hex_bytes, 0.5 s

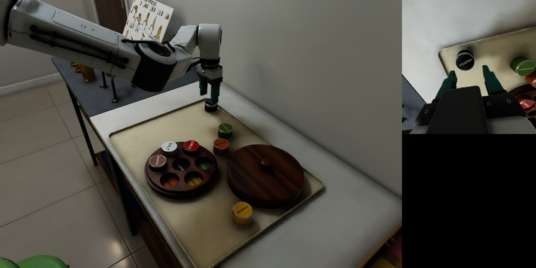R 31 539 887, 0 100 -1, 54 0 -84, 63. Base. Camera 1469, 0 63 77, 100 0 0

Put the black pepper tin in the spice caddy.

88D7B782B800800800556800800800
